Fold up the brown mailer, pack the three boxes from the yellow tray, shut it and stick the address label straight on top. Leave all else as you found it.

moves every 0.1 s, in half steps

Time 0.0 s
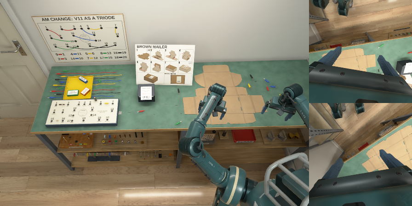C556 R653768409500600501407500538110e681741344 L568773414500600499407500537110e532731349

hold
B502502502
B506506508
B512512516
B519519524
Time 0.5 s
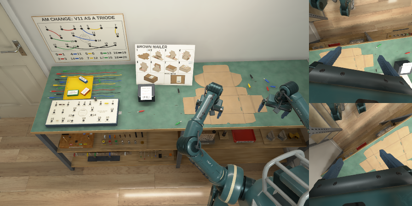C556 R648768414500600501406499535110e679741349 L563773416500600500406500534110e529731350

B524525532
B529529538
B532533542
B534536546
B535537547
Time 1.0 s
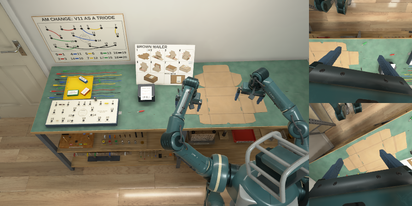C556 R622768434500600501402499522110e660741375 L538773425500600499402500521110e512731356

B536537548
B535537548
B533535545
B530532541
B527527535
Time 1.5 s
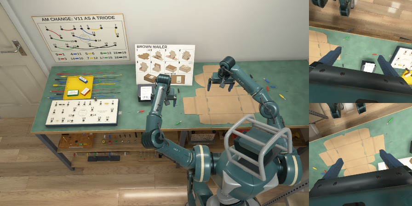C556 R583768456500600501400500504110e634741403 L502774431500600499400500503110e491731358

B522522529
B516517522
B510511514
hold
hold
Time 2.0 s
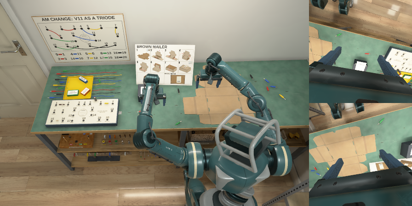C556 R570768461500600501400500498110e621741413 L490774432500600499400500497110e482731358

hold
hold
hold
hold
hold
R500496500 L500496500
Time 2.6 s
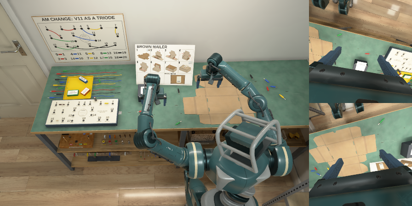C556 R571768461500600501400500498110e622741412 L491773432500600499400500498110e482731358

R500486500e500486500 L500486500e500486500
R500472500e502470501 L500472500e500472500
R500458500e500460500 L500460500e500460500
R500450500e490460497 L500450500e502456501
R500450500e490460497 L500448500e502454501
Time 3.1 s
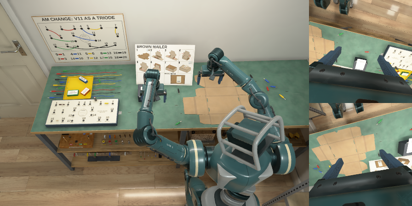C556 R571758461499600501400499498110e621734412 L491763432500600499400500497110e483723358

R500454500e494460498 L500452500e502456501
R500458500e498460499 L500458500e500458500
R500460500e498460499 L500460500e500458500
R500460500e500460500 L500462500e500460500
R500462500e502458501 L500462500e498460499
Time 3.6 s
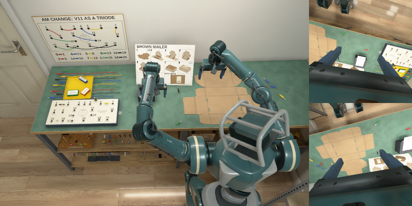C556 R571747461500600501400500498110e620723412 L491752432500600499400500497110e483712359

R500460500e500460500 L500460500e498460499
R500458500e500460500 L500458500e500458500
R498462499e502460501 L500460500e500460500
R500470500e509456505 L500470500e496462499
R499482502e513464506 L500484500e494472498
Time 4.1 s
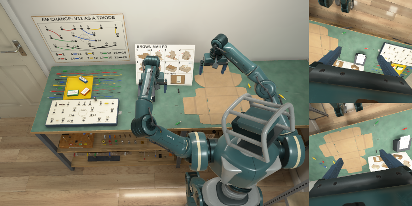C556 R571737461500600501400500498110e621712412 L491743432500600499400500498110e483701358

Re508484502 L500494500
R500500500
hold
hold
hold
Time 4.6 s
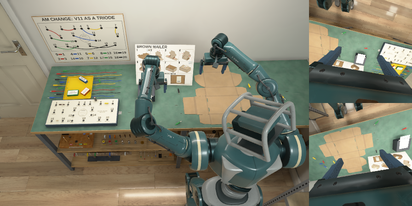C556 R571737461500600501400500498110e622710412 L491742432500600499400500498110e482700358

R527526514495520505495
R555556528489540509489
R571568536486548513500
R569568536486550515493
R566566533486550515500
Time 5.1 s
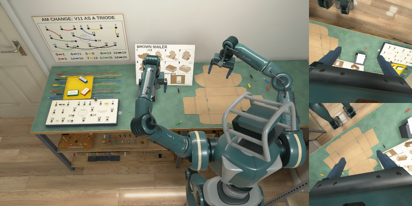C556 R583750467490599493405493530093e641711420 L491742432500600499400500498110e482700358

R566568533486548513495
R567568535488548513500
R567566535488548513495e574524510
R567566533486548513500
R565566535486548513494
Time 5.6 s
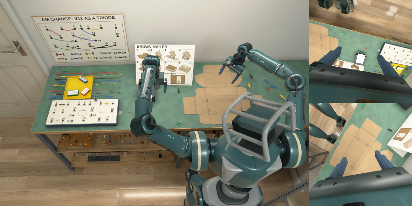C556 R603770477472595489432489573079e662718424 L491742432500600499400500498110e482700358

R565568535486548513500
R565568535487548511495
R566568533487548511500
R565566535488548513494
R567568535488550513500e547536496
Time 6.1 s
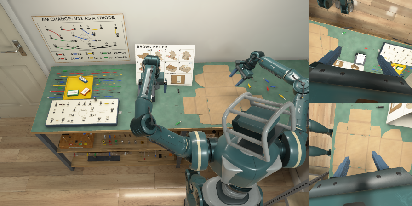C556 R618786486459591492467493594066e678729425 L491742432500600499400500498110e482700358

R565566535486548513500
R553554527489538509500
R540540520492528506500
R520518510497516503500
R505506504499506502497
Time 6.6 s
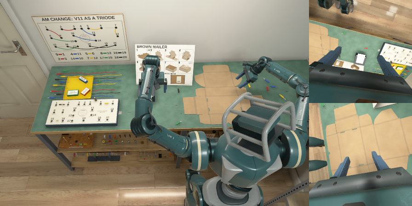C556 R631799492450586499499500600066e685736424 L491742432500600499400500498110e482700358

hold
hold
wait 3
L498502499499502502500
L496502499499504504500
L494504498498508506500
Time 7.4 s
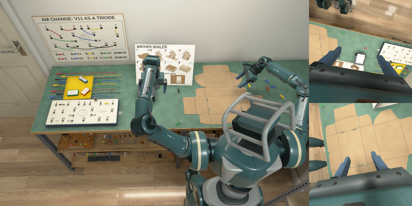C556 R630799492450586499499500600063e685737424 L490743432499600499400499499110e482700358

L492506498498512508500
L490508497497516510500
L488508499498520514500
L486508498498524516500
L482508497495526517500
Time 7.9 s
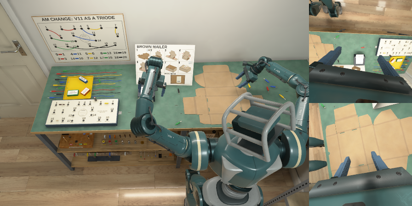C556 R630799492450586499499500600063e685737424 L487745431487599498402487518110e482700359

L480510497492530521500e506492502
L478510498491534524500e508490502
L476508497489538526500e506494502
L475506499487540525500e506498502
L473504501484544529500
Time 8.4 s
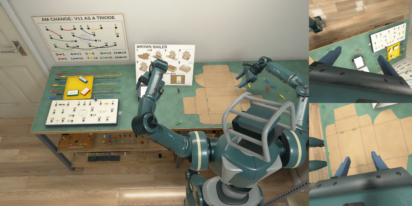C556 R630799492450586499499500600063e685737424 L481747430464593497419471551110e484699359

L473502501481546530500
L473498501479548531500
L474496503476552535500
L475492508473554538500
L476488510468554539500
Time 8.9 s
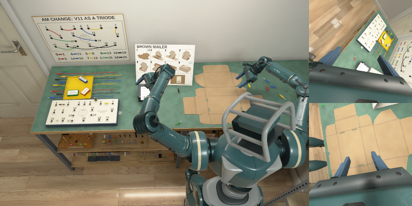C556 R630799492450586499499500600063e685737424 L474746432436577502463467587110e485697359

L478484511463556542500e503496505
L484480514460556545500e503496505
L489476518458556546500e505496504
L497472520453556549500e508494502
L502470521450556552500e508494502
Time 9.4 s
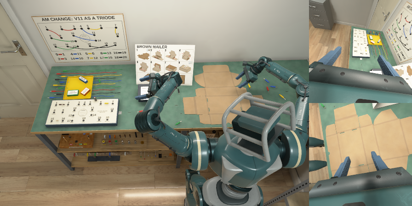C556 R630799492450586499499500600063e685737424 L471740436414548517521503598110e487696361

L509468526449554556500e507494504
L519466528446552560500e507494504
L531464530444550565500e507494504
L542460535447552572500e505496504
L553458540457552571500e502498499
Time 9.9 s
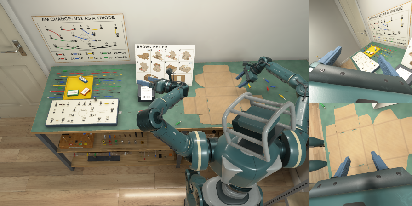C556 R631799492450586499499500600063e685736424 L479730444412509547541566563110e489694362

L560458546484550558500e497502495
L562454555520554531500e489508487
L553452556550558493500e479516480
L538454550560556465500e474520474
L530458542557554452500e474522476
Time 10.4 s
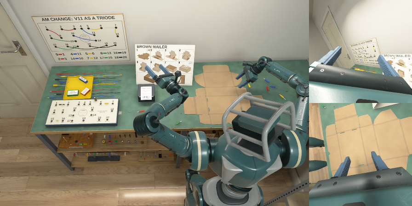C556 R630799492450586499499500600063e685736424 L491720457439484578560555558110e485697358

L528462535552552448500e474524476
L527466530547554445500e474526476
L526474526539554442500e472530475
L525482522529554442500e469534477
L524494519519556439500e467540476
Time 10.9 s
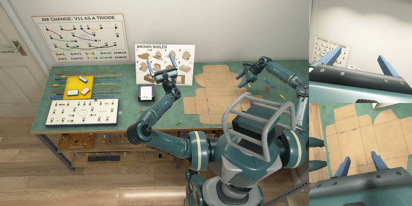C556 R630799492450586499499500600063e685737424 L499712465470474592595494529110e478704352

L522504517512558435500e465546476
L525516513504558433500e464552480
L528524510497558431500e463558483
L533530507488558432500e464562486
L539538503482558437500e465568490
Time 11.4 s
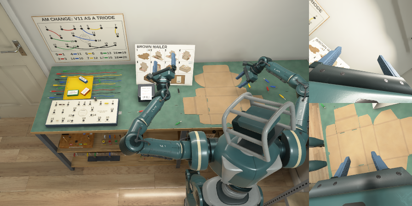C556 R630799492450586499499500600063e685736424 L508717468511482598570432479110e469718347

L542550497478558444500e465578499
L550564493475556462500e467588507
R500500500 L554576494481550486500e469600520
L561582496491544510500
L573586498499540527500
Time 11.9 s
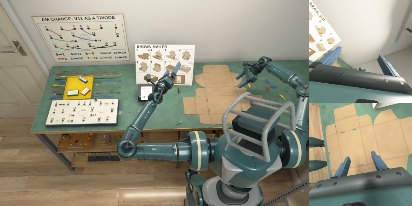C556 R630799492450586499499500600063e685736424 L520733466548491588544416468110e461743351

L584586497503540534500
L592588497506540537500e501588565
L599586495508540538500e509574571
L607582490510542540500
L608582487509542542500
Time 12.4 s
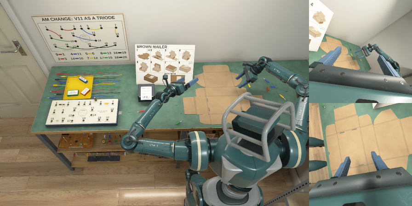C556 R631799492450586499499500600063e685737424 L548758464579510561553439441110e462764368

L604580484511540543500
L601576481513538543500
L593572478514536546500e537522577
L587570479516536546500e539512575
L578566480517534544500e542506572
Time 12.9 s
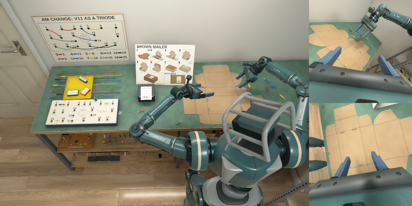C556 R631799492450586499499500600063e685736424 L574777459586538535547470417110e471773389

L569562482517532544500
L561556482519528543500
L552548485520526541500
L544544490520524541500
L537540494520522539500
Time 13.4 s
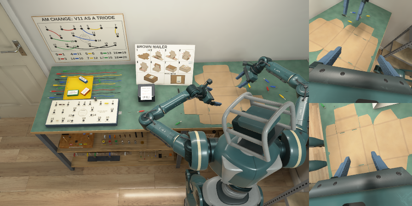C556 R630799492450586499499500600063e685736424 L588791455573564524530502405110e482773406

L530534496519520535500
L526528497518518532500
L521524498517516530500
L516520500517512528500e531480530
L514516502516510525500e528478527
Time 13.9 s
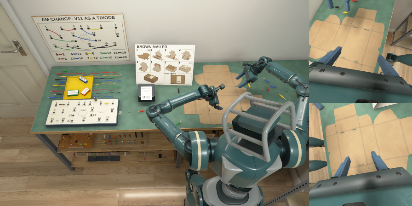C556 R631799492450586499499500600063e685736424 L594798455556578527512524404110e492770416

L512510503513510520500
L507508504510508517500
L505506504508506515500
L506506502507504510500
L504504501507504506500
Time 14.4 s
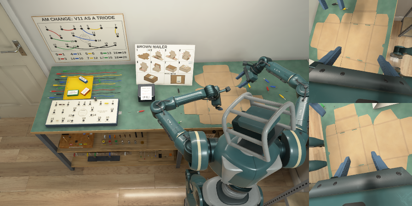C556 R631799492450586499499500600063e685736424 L596800456547583530502533406110e498766420

L502502501503502503500
L500500500
hold
hold
R484542498 L510526472500500500485
R469586498 L522552444500500500471
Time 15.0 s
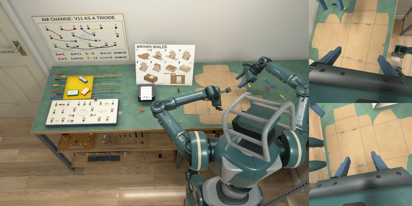C556 R630799492450586500499500600063e685738425 L596800456547583531502535406110e498767420

R464608496 L527562433
R469604500 L527562433500500500467
R482602499e475550516 L528562431
R492598498 L528562431500500500471
R498578499 L525562432
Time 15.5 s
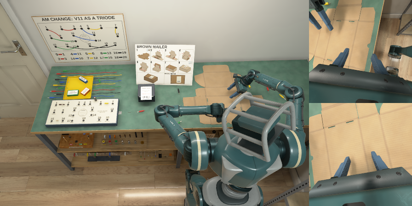C556 R623827492450587499498500600063e679752429 L603817438547583531502535406067e503778420

R500558500 L525562432499500502481
R499534502 L521548446
R500522500 L515534461
R501516498 L507518481
R499516496499500498500 L502508494
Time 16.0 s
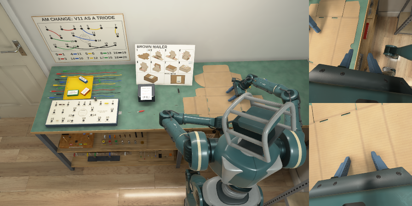C556 R623837492449586500499499600063e677758430 L609829423546583531502535406044e509788418

R500516484
R500516469
R500516456
R501516451
R501516452
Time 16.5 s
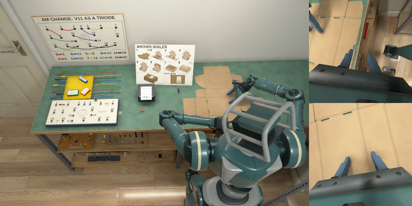C556 R623837486450586500499499600062e682754428 L608829423546583531502534406044e509788418

R500516454
R501516461
R501516467e519504491
Re515510492
hold
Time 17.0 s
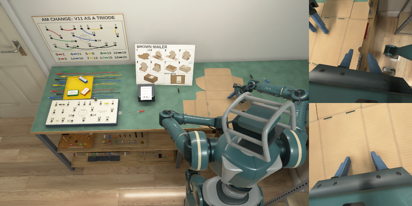C556 R623837479450586501499499600062e687753425 L608829423546583531502535406044e509788418

hold
hold
R499514496 L497536520500502500500
R500514500 L491568539500506500500e481510486
L491556547e483500493
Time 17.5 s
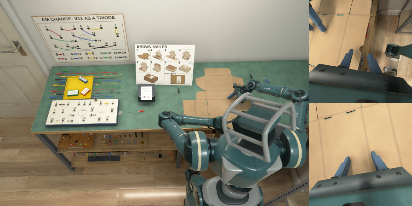C556 R623837479450586500499499600062e687753425 L608834426546583531500535406044e507789417

R500514500 L495520546
L499488533499500498500
L501468517497500497500
L501452519497500497500
L503444528493502496500
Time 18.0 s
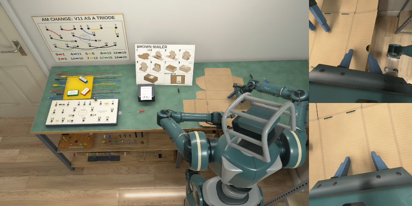C556 R623837480450586500499499600063e687753426 L607834433548583527499532405045e505785418

L502440546491502493500
L504440561490500491500
L502454575490500491500
L500470587490500491500
L500494589486500490500
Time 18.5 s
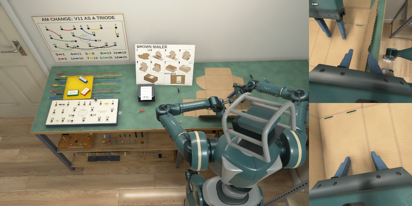C556 R623837480450586501499499600063e687753426 L608821448554582517498522402044e505777421

L501512585484500491500
L500524568487500494500
L499524548492500498500
L499516525496498501500
L497508510
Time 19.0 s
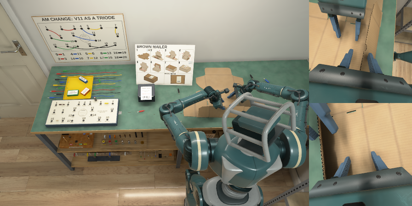C556 R623837480450586500499499600063e687753426 L608825463558581508499511401044e510779423

hold
L499502504
hold
L498502499500500500494
L498500477498500501500
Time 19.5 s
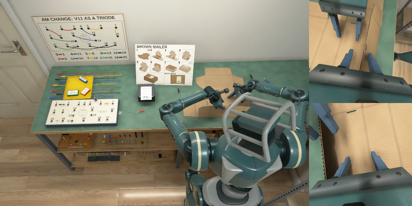C556 R623837480450586500499499600063e687753426 L608825462558581508499510401039e510779423

L497500451493502504484
L499508437490502506500
L500518440490500506491
L501524452491500504500
L500522469493502502500
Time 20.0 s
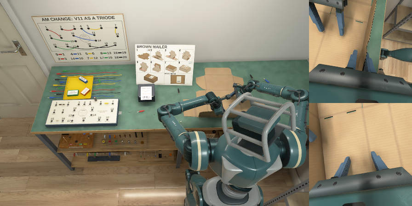C556 R623837480450586500499499600063e687753426 L607828449555583501498503400021e507780421

L500514485
L500506494
hold
L500500500499500502479
L499500502
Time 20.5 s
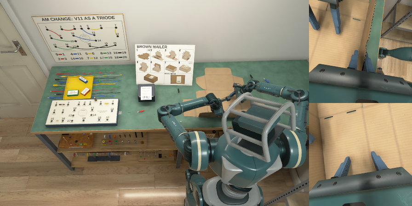C556 R623837480450586500499499600063e687753426 L607829447554584500498502400015e507780421

hold
hold
R500512494
R500496494
R503474490
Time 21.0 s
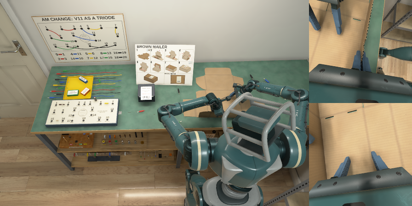C556 R623837480450587500499500600063e687753426 L607829447554584500497502400003e507780421

R518440480
R535418464501500498500
R553424444497502487500e557436454
R564440433495504474500e556450449 Le498494501
R570452426495504467500e557468445
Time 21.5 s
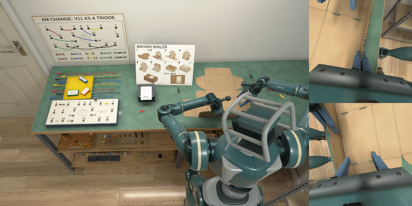C556 R633820469458591499500501600063e699740416 L607829447554584500497502400003e507780421

R571456424496502470500e558480441
R563468416497502474500e554486440
R551478406496502476500e550498441
R537494396495500480500e547510443
R525510397496500484500e539516451
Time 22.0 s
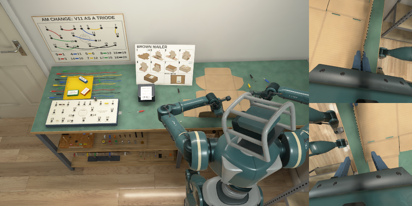C556 R648813445479598497503503600063e714738400 L607829447554584500497502400003e507779421

R517540411497500489500e531532465
R510564434496500491500e519538485
R507570467
R502558492
R499534502
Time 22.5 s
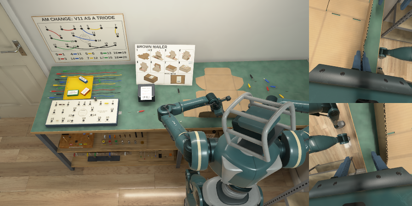C556 R650827432486599495503505600063e717745397 L607829447554584500497502400003e507779421

hold
R500500500
hold
R503500505
R510502530503500503500
R513506556506500508500
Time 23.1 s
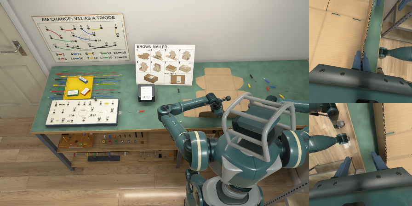C556 R651828434485599496503504600063e717746397 L607829447554584500497502400003e507779421

R498506572507500512500
R477504575506500514500
R452502561508500523500
R432502543509500534481
R422500518510498540500
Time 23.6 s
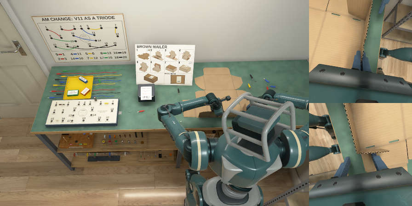C556 R645829449470596502503499600063e714750403 L607829448554584501499502400003e507779421

R423500501508498538460
R450500492504500524460
R479500492499500510460
R493500494497500503500
R498500493496500501500
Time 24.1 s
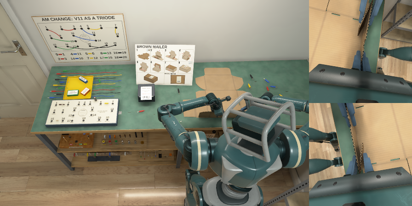C556 R632829450450587504503496600014e714754403 L607829447554584500497502400003e507779421

R499500496
L499500502500498500540
L498496501502498499540
L492484500501500498540
L473456499500500500540
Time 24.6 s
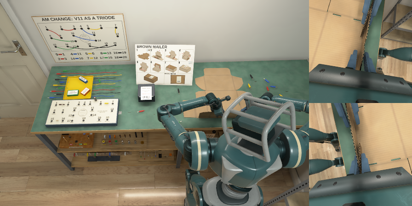C556 R632829449450587504503497600008e714754403 L607828447555584500498502400025e506779421

L453430497499500502539
L433434486498500514500
L418454473496500528500
L411474463494500538500
L412490452493502542500
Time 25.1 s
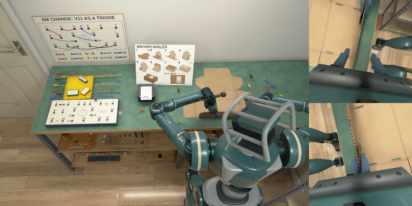C556 R632829449450587504503497600008e714754403 L591815443543590499498500400064e495767418

L421512441492502543500
L435532436493502540500
L458564457495500526500
L480584490499500510500e501524496
L485562533502500499500e494520492
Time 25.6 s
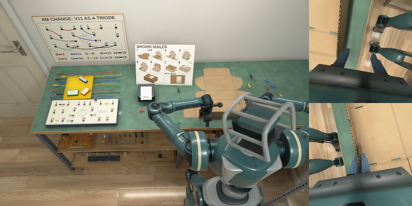C556 R632829449450587504503497600008e714754403 L574825431514599495498495400064e493767417

L485524562504500493500e490510491
L502504575508500488500e501508498
L525502573509500484500e516508509
L553502556507500475500
L568500538507500467481
